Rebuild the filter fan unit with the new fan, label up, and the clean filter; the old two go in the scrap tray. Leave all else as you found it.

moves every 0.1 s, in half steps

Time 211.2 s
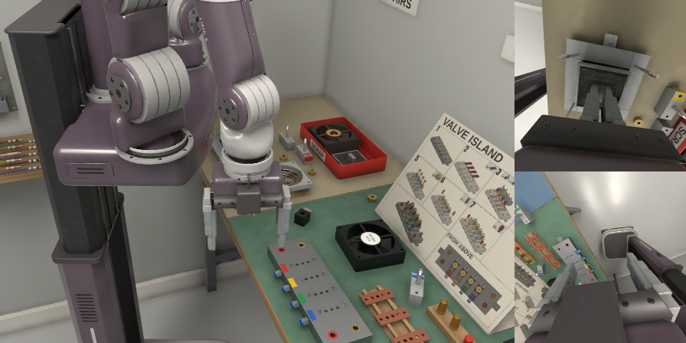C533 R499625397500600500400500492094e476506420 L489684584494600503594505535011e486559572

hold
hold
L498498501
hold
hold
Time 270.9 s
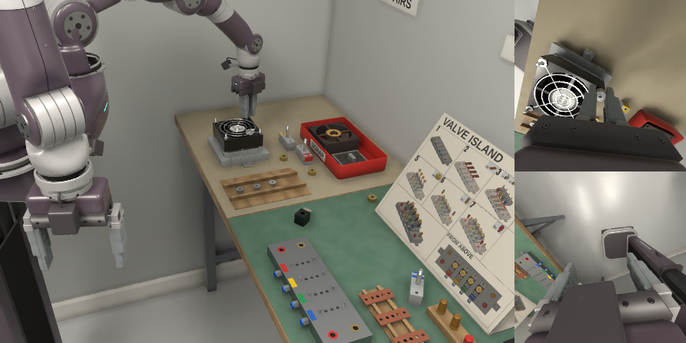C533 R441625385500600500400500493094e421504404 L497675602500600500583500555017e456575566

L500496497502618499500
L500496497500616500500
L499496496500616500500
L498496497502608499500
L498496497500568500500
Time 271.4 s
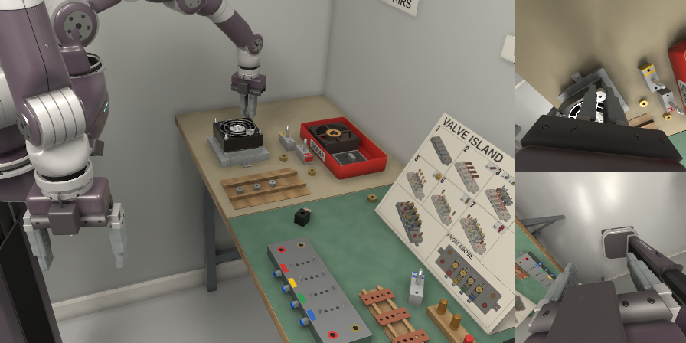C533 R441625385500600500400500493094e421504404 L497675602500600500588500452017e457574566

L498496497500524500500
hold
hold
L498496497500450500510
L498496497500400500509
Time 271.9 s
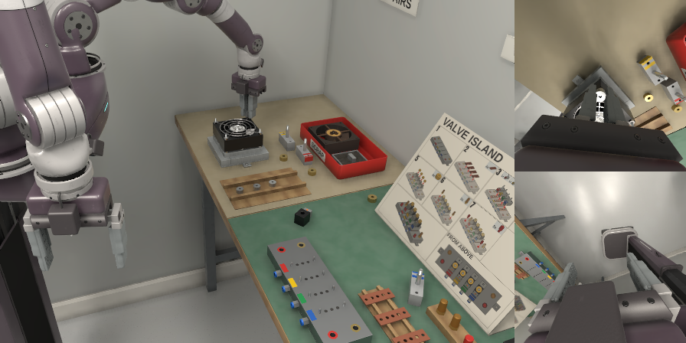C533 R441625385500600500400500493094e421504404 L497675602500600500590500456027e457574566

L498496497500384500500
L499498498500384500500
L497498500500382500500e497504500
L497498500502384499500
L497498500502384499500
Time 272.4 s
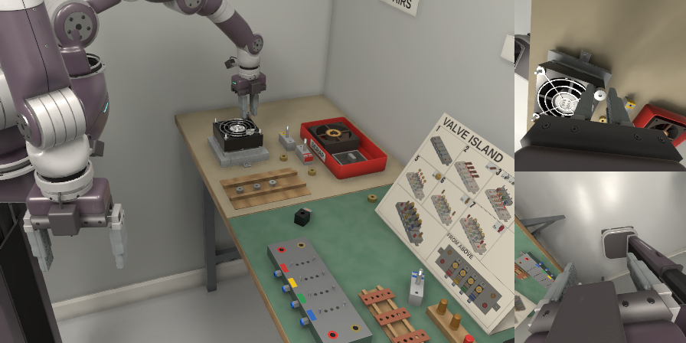C533 R441625385500600500400500493094e421504404 L497675602500600500579500561026e457574566

L499496498499384498500
L499498498499384498500
L499498498500384500500
L497498500500382500500
L497498500499384498500
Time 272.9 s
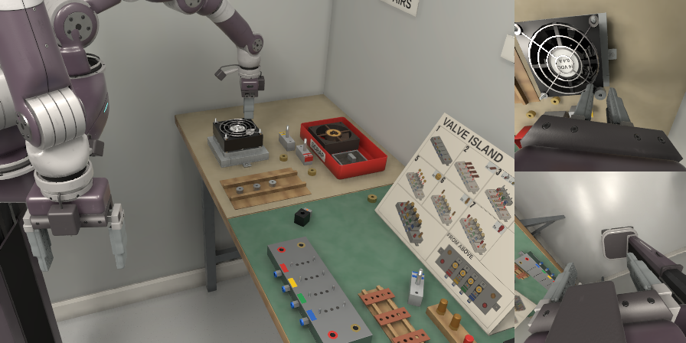C533 R441625385500600500400500493094e421504404 L497675602500600500480500598026e457574566

Re502500499 L497498500499384498500e496506498
L499496498500382500500
L498496497500384500500
L498498497500384500500
L497498500499384498500
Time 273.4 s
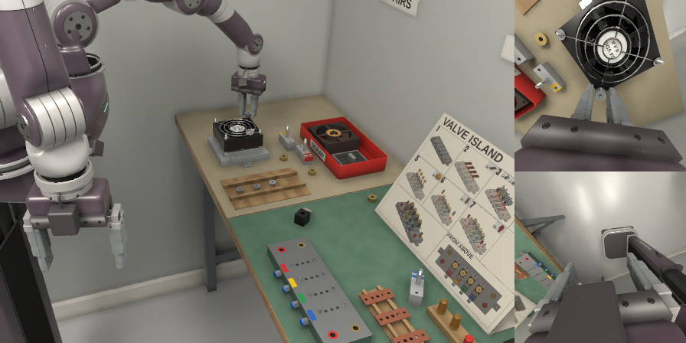C533 R441625385500600500400500493094e421504404 L497675602499600500403499525026e457574566

L497498500500384497500
L498496501502382499500
L499496498500384500500
L498498497499384498500
L499498498499384498500
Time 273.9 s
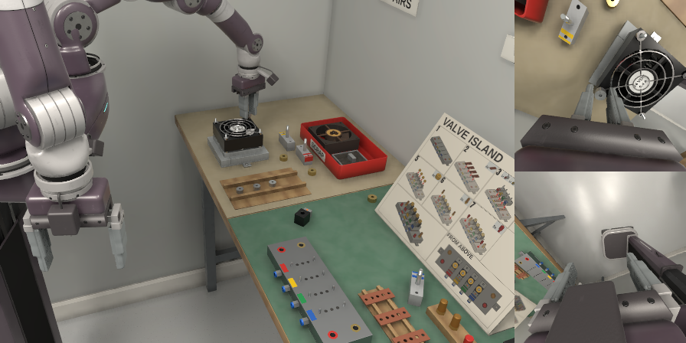C533 R441625385500600500400500493094e421504404 L497675602500600500434500424026e457574566

L497498500500382500500
L497498500500382500500
Re502500499 L499498498500384500500e498504497
L499496498500392500500
L499498498502434499500
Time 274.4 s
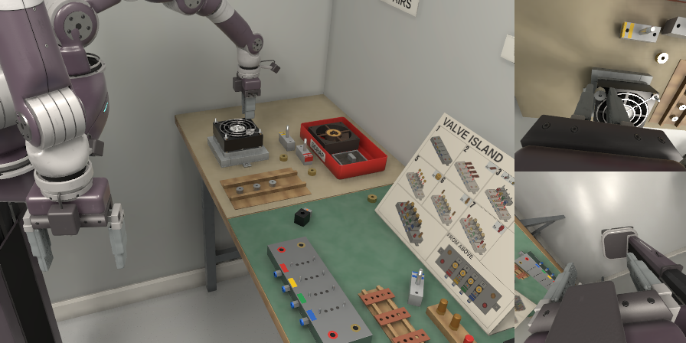C533 R441625385500600500400500493094e421504404 L497675602500600500537500407026e457574566

L499498498502486499473
L497496500500546500500
L497496500500594500500
L497496500500614500500
L497496500500616500500
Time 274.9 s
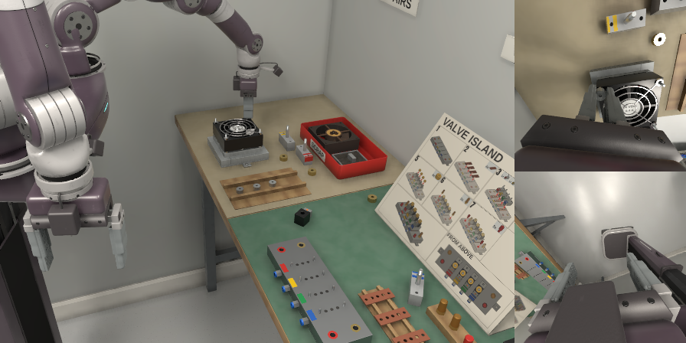C533 R441625385500600500400500493094e421504404 L497675602500600500489500401018e457574566

L497496500500616500500
L497496500500616500500
L497496500500618500500
L497496500500618500500
Re502500499 L497496500501616502500e498506497
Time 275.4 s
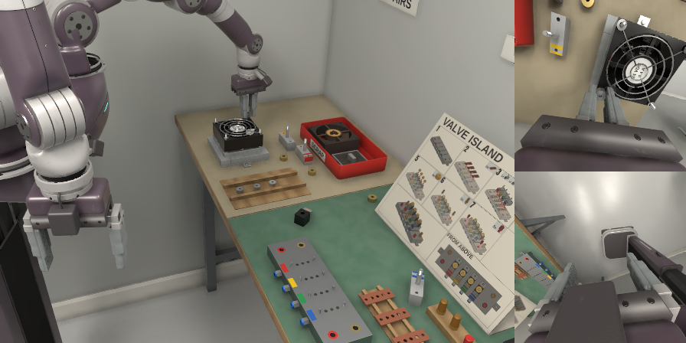C533 R441625385500600500400500493094e421504404 L497675602500600500406500467018e457574566

L499496498501616502500
L500496500500616500500
L500496500500616500500
L498496501502616499500
L500496500502616499500
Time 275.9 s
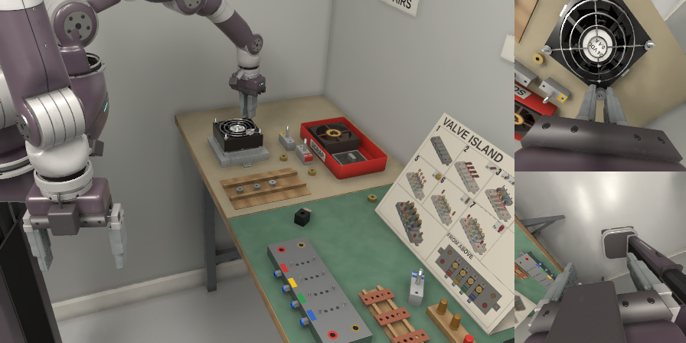C533 R441625385500600500400500493094e421504404 L497675602500600500428500570018e456574566

L500496500501616502500
L500496500500616500500
L499496498502618499500
L497496500502618499500
L497496500500616500500
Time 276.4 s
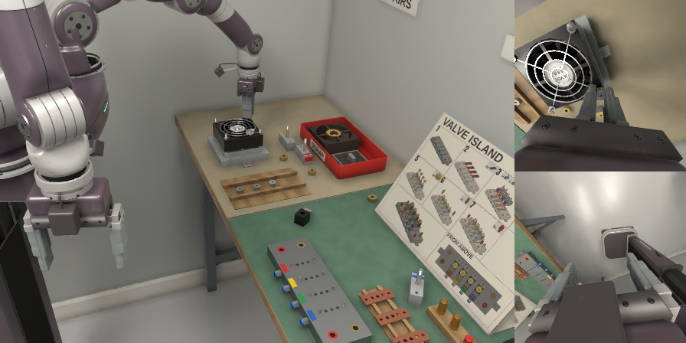C533 R441625385500600500400500493094e421504404 L497675602500600500532500595018e457574566

L497496500501616502500
L497496500503616500500e498504497
L497496500502616499500
L499496498500616500500
L499496498500618500500
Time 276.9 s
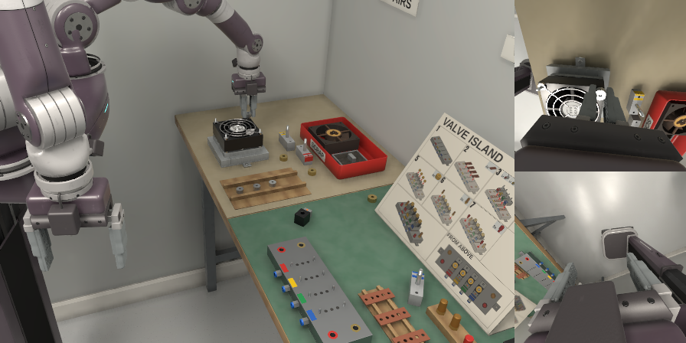C533 R441625385500600500400500493094e421504405 L497675602500600500599500514017e456575566

L500496500502618499500
L500496500502608499500
L500496500500566500500
L500496500500522500500
hold
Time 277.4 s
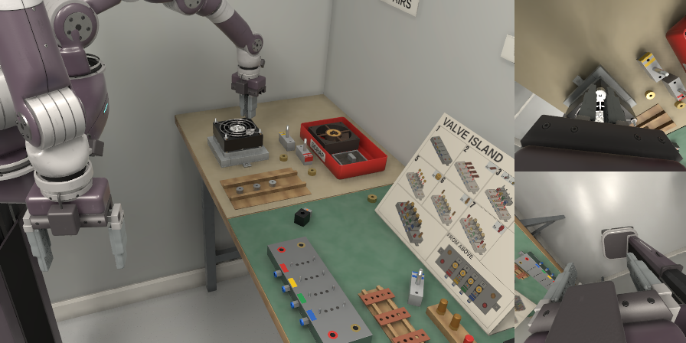C533 R441625385500600500400500493094e421504405 L497675602500600500582500443017e457575566

hold
L500496500502450499510
L500496500502400499508
L500496500500382500500
L496500498500382500500
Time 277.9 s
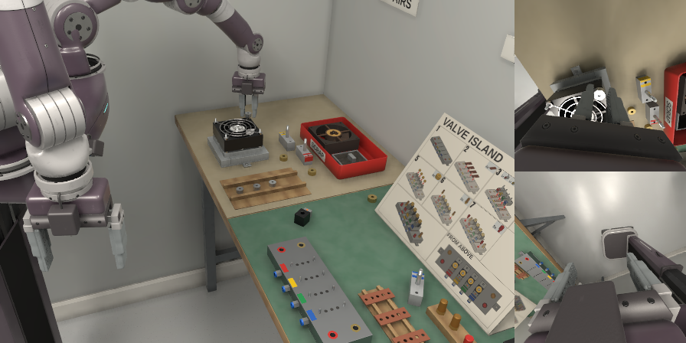C533 R441625385500600500400500493094e421504405 L498674602500600500600500499025e457574566

L496500498500384500500
L496498498499382498500
L496496498500384500500
Re502500499 L499496498500384500500e498506497
L499498498500384500500
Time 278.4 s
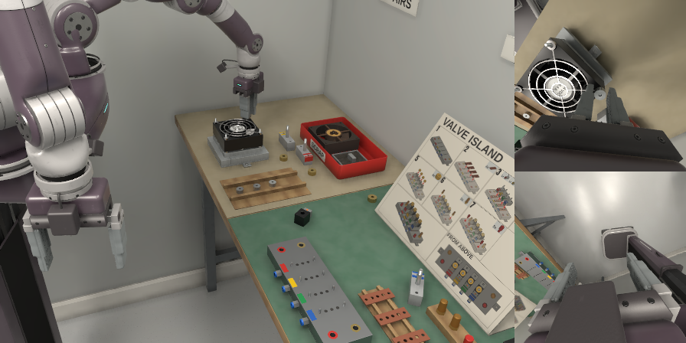C533 R441625385500600500400500493094e421504405 L497675602500600500545500589025e457574566

L497498500500384500500
L497498500499384498500
L499498498499384498500
L499498498500384500500
L498498497500384500500
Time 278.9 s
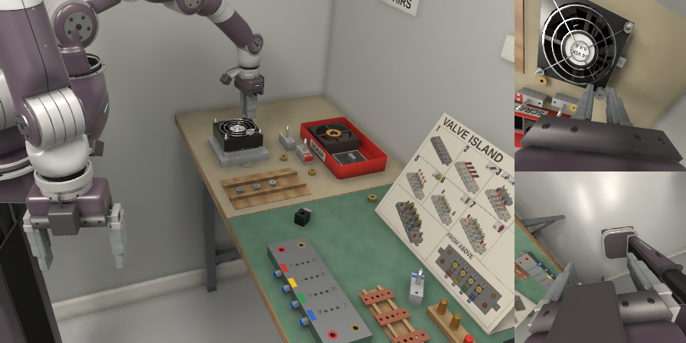C533 R441625385500600500400500493094e421504404 L497675602500600500440500580025e457575566

L497498500500384500500
L497498500500384500500
L497498500502382499500
L499496498500384497500
L498496497499384498500
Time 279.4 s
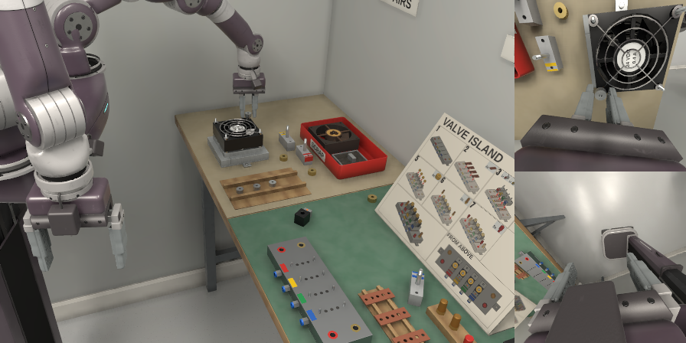C533 R441625385500600500400500493094e421504404 L497675602500600500402500481025e457574566

L497498500500384500500
Re502500499 L497498500500384500500e498506497
L499498498499384498500
L499498498502384499500
L499498498502384499500
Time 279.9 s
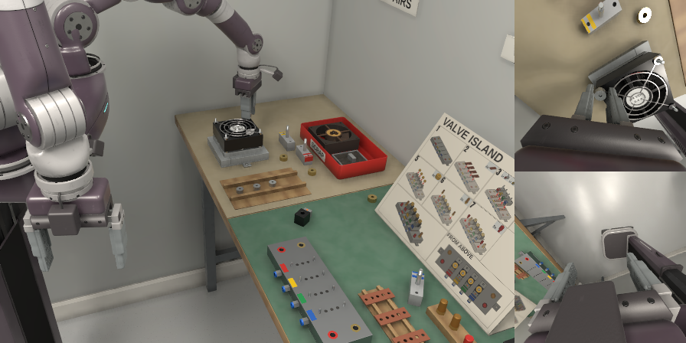C533 R441625385500600500400500493094e421504404 L497675602500600500474500404025e457575566

L499496498500382500500
L497496500500392500500
L497498500500434500500
L497498500500486500474
L499498498500546500500
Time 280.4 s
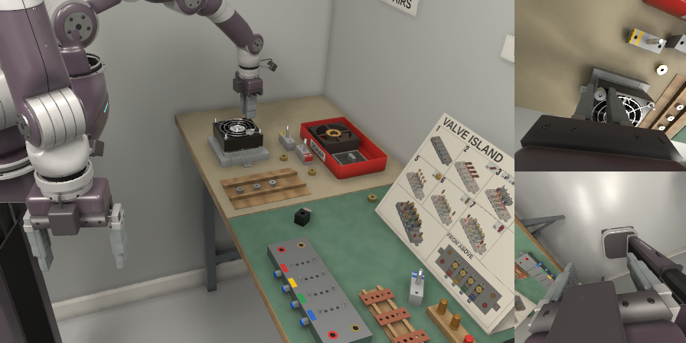C533 R441625385500600500400500493094e421504404 L497675602499600500544500410018e457574566

L499498498502594499500
L499498498500614500500
L497498500500616500500
L497498500500616500500
Re502500499 L497498500500616500500e496506498
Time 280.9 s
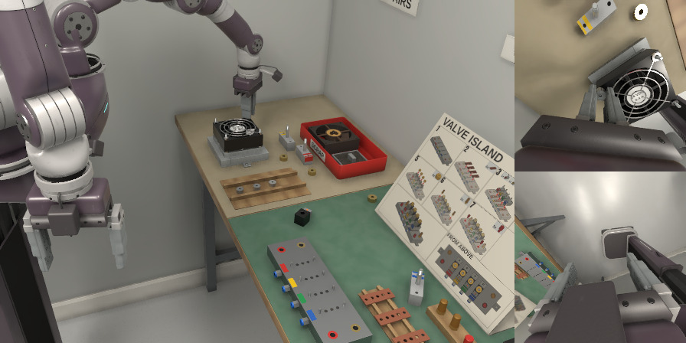C533 R441625385500600500400500493094e421504404 L497675602500600500447500415018e457574566

L497498500500618500500
L497498500500618500500
L497498500500616500500
L498498501500616500500
L500498500501616502500
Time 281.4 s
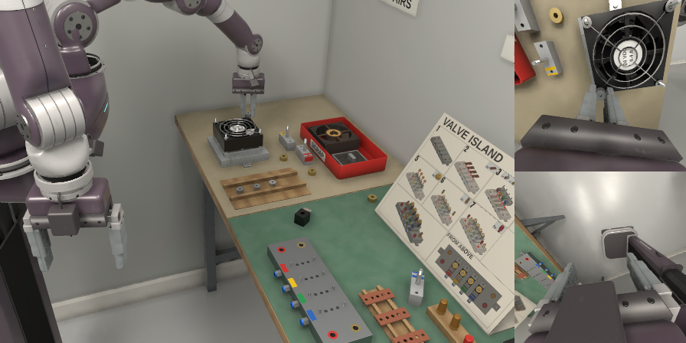C533 R441625385500600500400500493094e421504404 L497675602500600500401500510018e456575566

L499498498503616500500
L499498498500616500500
L499498498500616500500
L499498498500618500500
L499498498500618500500
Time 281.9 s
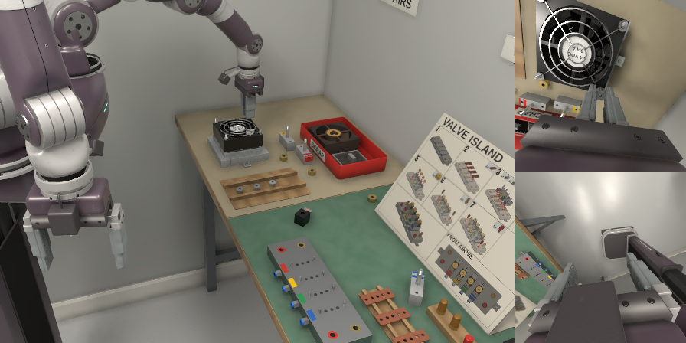C533 R441625385500600500400500493094e421504404 L497675602500600500466500594017e457574566

L499498498500616500500
L499498498500616500500
Re502500499 L499498498500616500500e498506497
L499498498502616499500
L499498498502616499500
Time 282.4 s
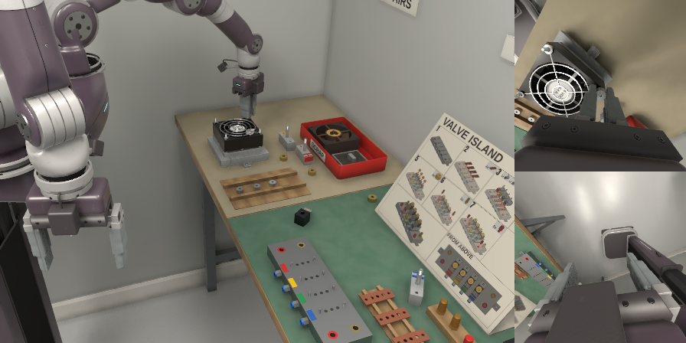C533 R441625385500600500400500493094e421504404 L497675602500600500569500572017e456575566

L499498498502616499500
L499498498503616500500
L499498498503618500500
L499498498500616500500
L499498498500608500500
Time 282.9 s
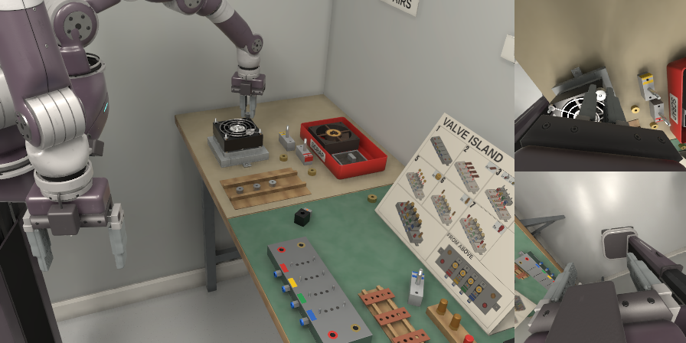C533 R441625385500600500400500493094e421504404 L497675602500600500595500470017e457574566

L499498498500566500500
L499498498500524500500
L499498498500504500500
hold
L499498498500490500510
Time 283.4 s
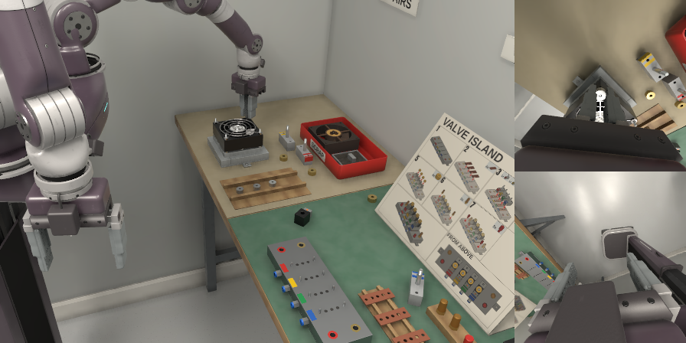C533 R441625385500600500400500493094e421504404 L497675602500600500582500443017e457574566

L499498498500450500508
L499498498500408500500
L497498500500388500500
L497498500500384500500
Re502500499 L497496500500384500500e496504498
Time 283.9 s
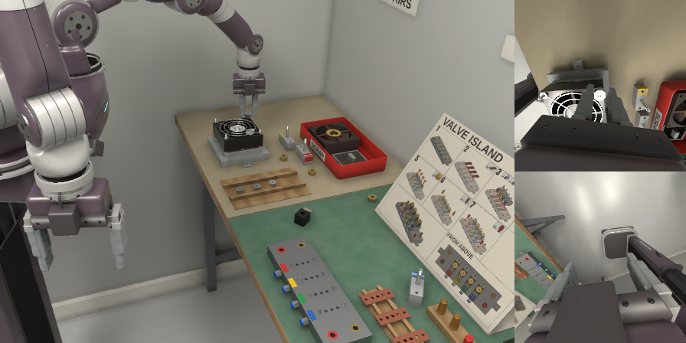C533 R441625385500600500400500493094e421504404 L497675602500600500598500520025e457574566

L497496500500382500500
L498498497500382500500
L499498498499384498500
L499498498500384497500
L497498500500382500500
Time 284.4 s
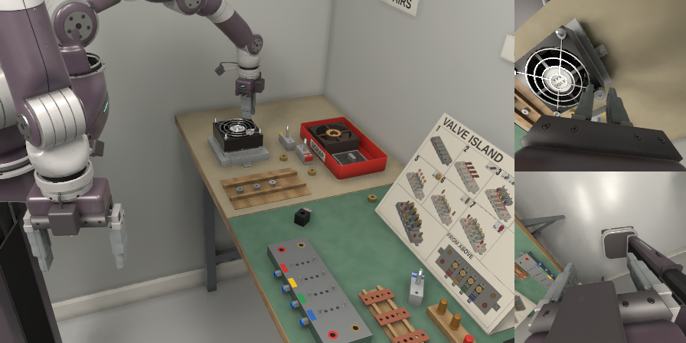C533 R441625385500600500400500493094e422504404 L497675602500600500524500597025e457574566

L497496500500384500500
L499496498500384500500
L498498497500384500500
L497500500499384498500
L497498500499384498500
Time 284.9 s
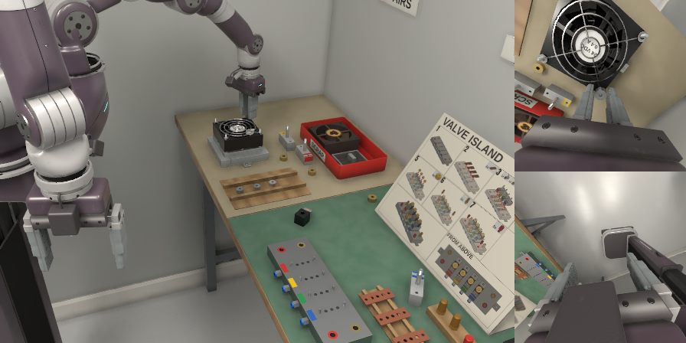C533 R441625385500600500400500493094e422504404 L497675602500600500424500565025e457574566

Re502500499 L497498500500384500500e498506497
L499498498500382500500
L498498497499382498500
L499496498502384499500
L497496500500384500500
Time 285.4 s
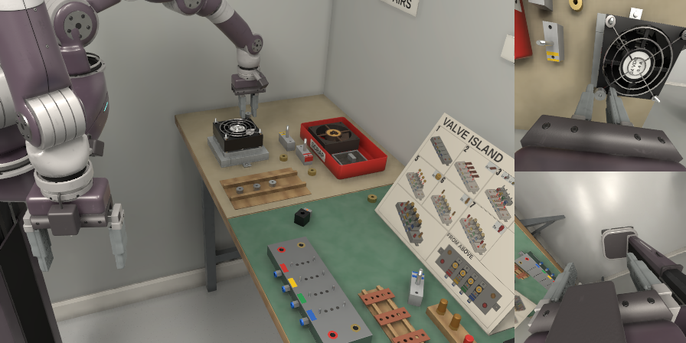C533 R441625385500600500400500493094e422504404 L497675602500600500408500460025e457575566

L499498498499384498500
L499498498502384499500
L497498500500384500500
L497498500500384500500
L499498498500384500500
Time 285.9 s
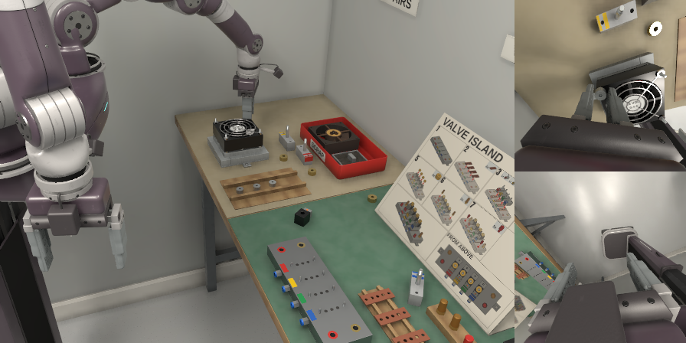C533 R441625385500600500400500493094e422504404 L497675602500600500496500400025e457574566

L499498498502392499500
L497498500502432499500
L496496498500484500474
L499496498500546500500e497504500
L499498498500594500500
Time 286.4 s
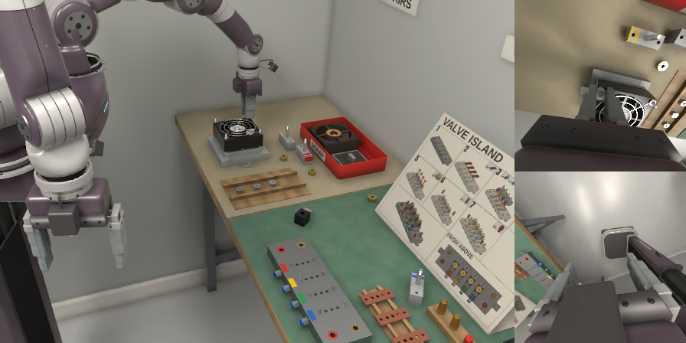C533 R441625385500600500400500493094e421504404 L497675602500600500532500405019e457574566

L499498498500614500500
L499498498500618500500
L499498498500618500500
L499498498500618500500
L499498498500616500500
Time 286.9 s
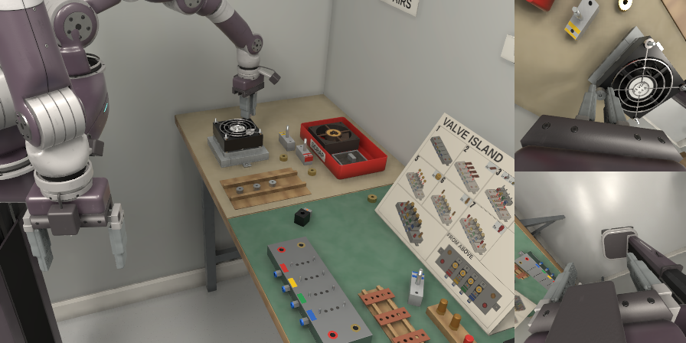C533 R441625385500600500400500493094e421504404 L497675602500600500430500429018e457574566

L499498498500616500500
L499498498500616500500
Re502500499 L499498498500616500500e498506497
L499498498501616502500
L499498498501618502500
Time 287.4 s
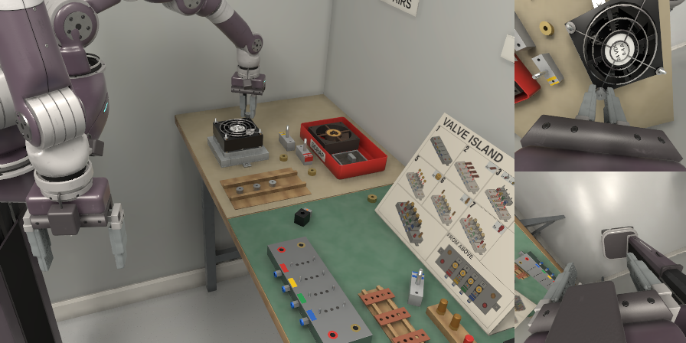C533 R441625385500600500400500493094e421504404 L497675602500600500405500531018e456575566

L499498498500618500500
L499498498500616500500
L499498498500616500500
L499498498500616500500
L499498498500616500500
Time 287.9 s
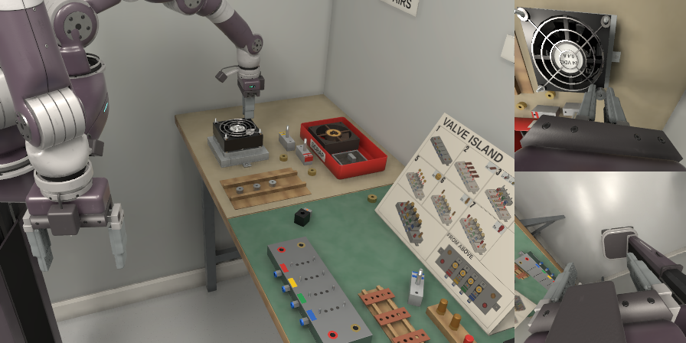C533 R441625385500600500400500493094e421504404 L497675602500600500487500599018e457574566

L499498498500616500500
L499498498500616500500
L499498498500616500500
L499498498500616500500
Re502500499 L499498498500616500500e498506497
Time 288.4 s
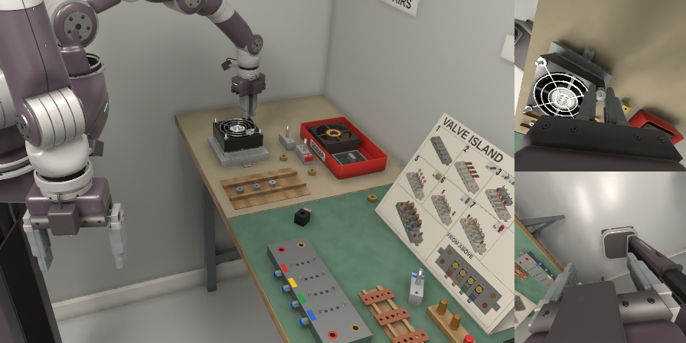C533 R441625385500600500400500493094e421504404 L497675602500600500583500555018e457574566

L499498498500616500500
L499498498500616500500
L499498498500618500500
L499498498502608499500
L499498498502568499500
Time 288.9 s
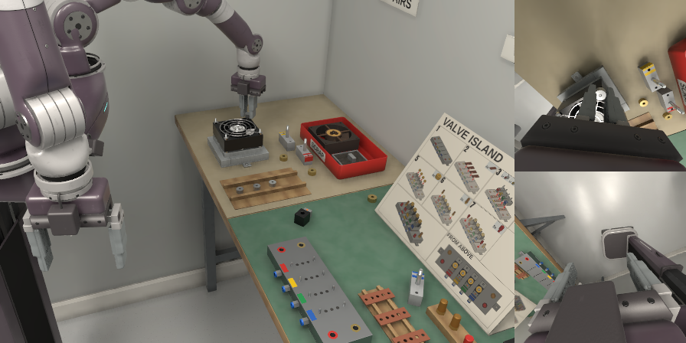C533 R441625385500600500400500493094e422504404 L497675602500600500588500452018e457575566

L499498498500524500500
hold
hold
L499498498500450500510
L499498498500400500507
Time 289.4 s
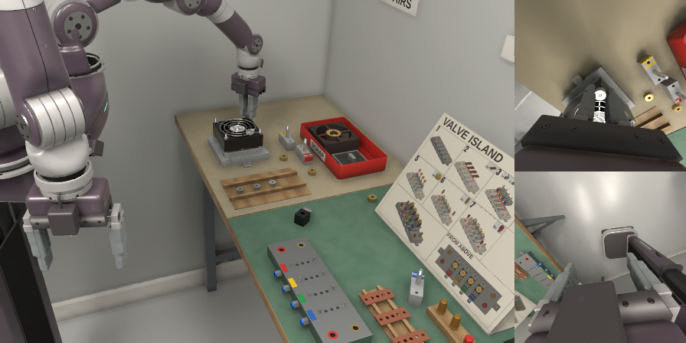C533 R441625385500600500400500493094e422504404 L497675602500600500590500456028e457575566

L497498500500384500500
L497498500500384500500
L497498500500384500500
L496498498500382500500
L498498497500382500500
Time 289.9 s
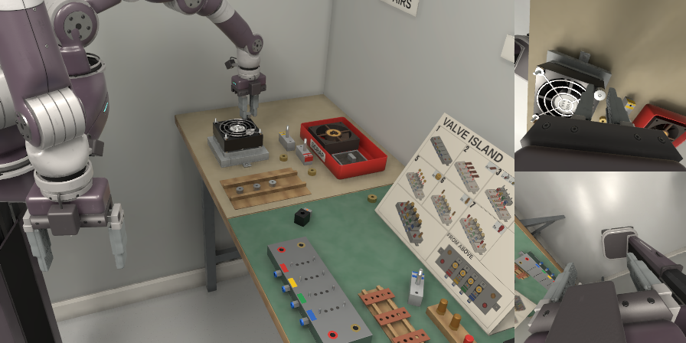C533 R441625385500600500400500493094e422504404 L497675602500600500579500561025e457574566

Re502500499 L499496498500384500500e498506497
L499496498500384500500
L497498500499384498500
L497498500500384497500
L497498500500382500500
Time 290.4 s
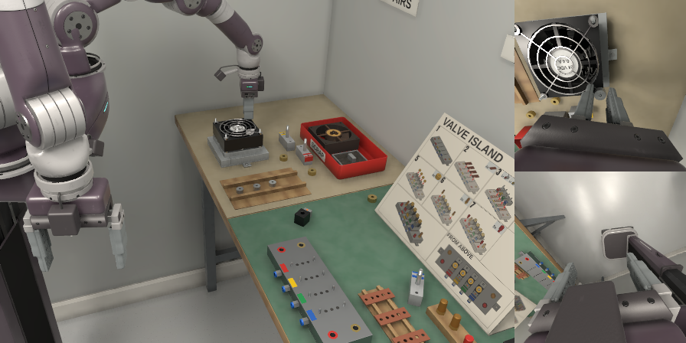C533 R441625385500600500400500493094e422504404 L497675602500600500481500598025e456575566

L499498498500384500500
L499498498500384500500
L499496498499382498500
L497498500499384498500
L497498500500384500500
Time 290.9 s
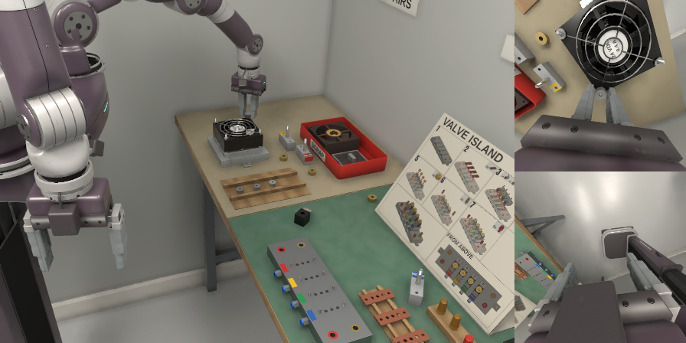C533 R441625385500600500400500493094e422504404 L497675602500600500403500525025e457574566

L496498498500384500500
L498498497500384500500
Re502500499 L499498498500384500500e498506497
L499498498502384499500
L497498500502384499500
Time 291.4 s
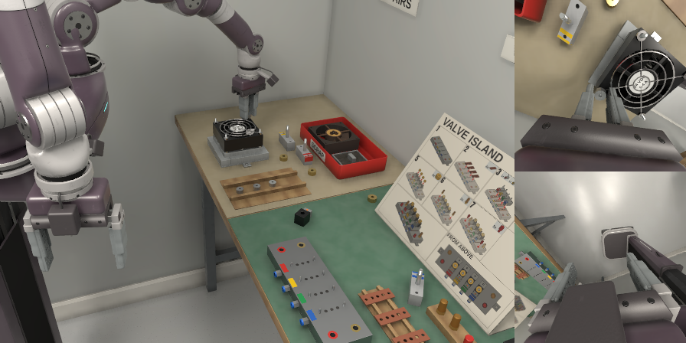C533 R441625385500600500400500493094e422504404 L497675602499600500435500424025e457575566

L497496500499384498500
L499496498499382498500
L499498498502384499500
L499498498502392499500
L499498498500434500500
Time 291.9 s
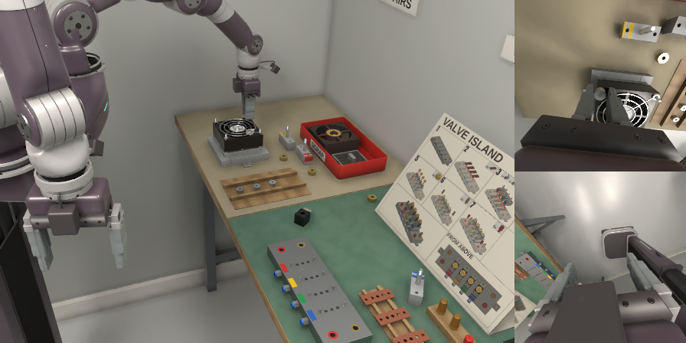C533 R441625385500600500400500493094e422504404 L497675602500600500537500407025e457574566

L497496500500484500474
L497498500500546500500
L499498498500594500500
L497498500500614500500
L497498500500618500500
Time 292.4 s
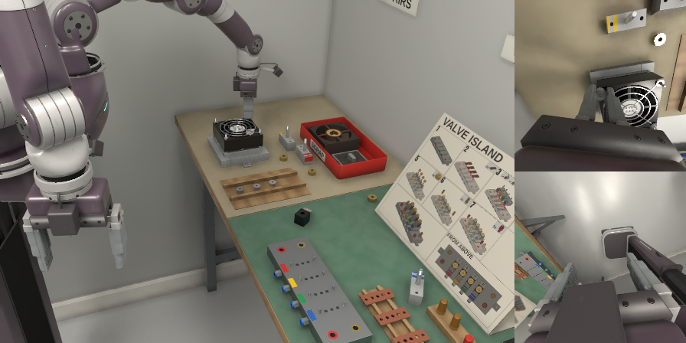C533 R441625385500600500400500493094e422504404 L497675602500600500489500401018e457574566

L497498500500616500500e499504498
L497498500500616500500
L497498500501618502500
L497498500501616502500
L497498500500616500500
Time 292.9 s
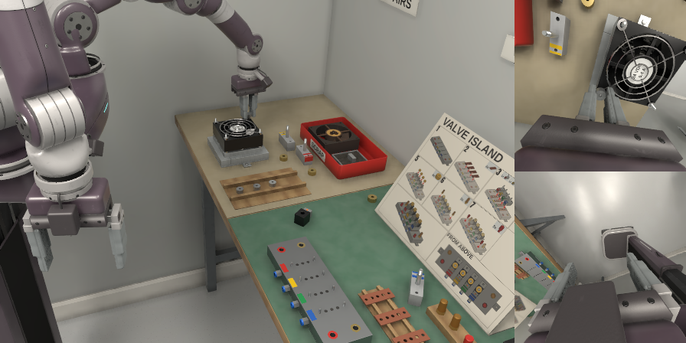C533 R441625385500600500400500493094e421504404 L497675602500600500406500466018e457574566

L498498501500616500500
L498498501500618500500
L500498500500616500500
L500498500501616502500
Re502500499 L500498500501616502500e498504497
